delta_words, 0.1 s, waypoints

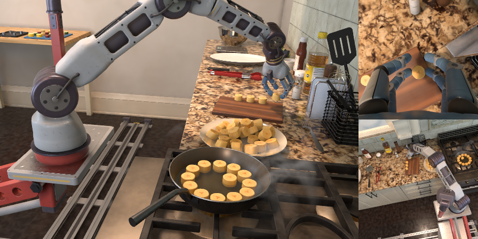R 400 400 1228, 33 87 37, 74 0 -67, 25, tips 18 -21 147, 18 21 146, -18 22 147, -18 -22 147. Base. Camera 1398, 1 40 92, 100 -3 0

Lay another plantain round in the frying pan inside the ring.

R left 4 up 9 near 9 cw 1 open 1t500500500i500500500m500498499r500503500 B500500500
